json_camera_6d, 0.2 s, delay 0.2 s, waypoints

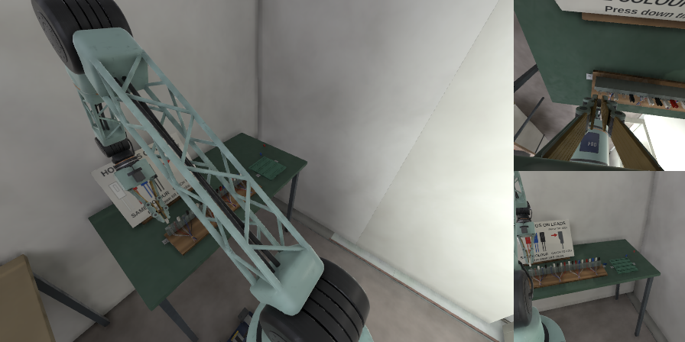R -394 187 854, 44 86 25, 64 -50 58, 10. Camera 820, 0 -76 -65
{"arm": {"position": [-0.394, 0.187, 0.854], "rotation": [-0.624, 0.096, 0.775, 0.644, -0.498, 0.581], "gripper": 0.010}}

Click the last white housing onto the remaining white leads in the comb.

{"arm": {"position": [-0.393, 0.187, 0.855], "rotation": [-0.627, 0.094, 0.773, 0.644, -0.496, 0.582], "gripper": 0.000}}
